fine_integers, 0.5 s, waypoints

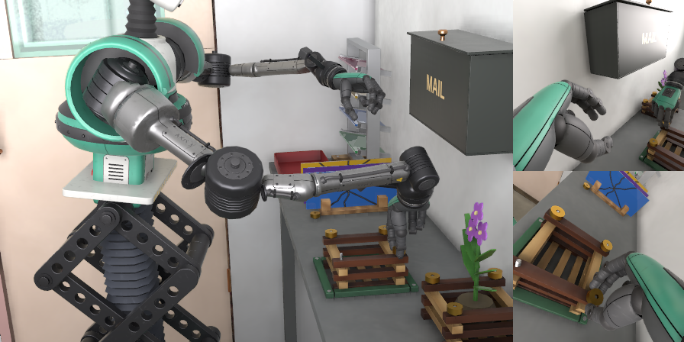R 566 -168 87, 0 0 -100, -3 100 0, 21, tips 16 29 125, 24 64 125, 6 64 126, -10 40 66, -22 39 60. L 520 170 291, 11 -70 -71, -85 30 -43, 32, tips 15 -23 124, 24 -71 125, 6 -70 125, -10 -40 66, -21 -39 59. Base. Camera 402 -1432 641, -8 95 -29, 100 8 -4
56589,-16786,8740,524,-31389,-54,2060,1584,2852,12456,2389,6430,12534,634,6393,12618,-978,4001,6632,-2151,3853,5984,51980,17007,29069,13626,-22897,10236,3208,1470,-2332,12425,2386,-7052,12533,600,-7028,12488,-977,-3992,6595,-2113,-3878,5939,0,0,0

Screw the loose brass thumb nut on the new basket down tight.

56646,-16837,8767,-2217,-31347,-3,462,1530,3462,12297,2379,6171,12524,634,5963,12481,-978,4002,6384,-2101,3904,5736,51864,16915,29157,13620,-22900,10240,3211,1452,-2310,12426,2379,-7014,12494,595,-7017,12493,-981,-3983,6589,-2054,-3887,5870,25,-38,-3
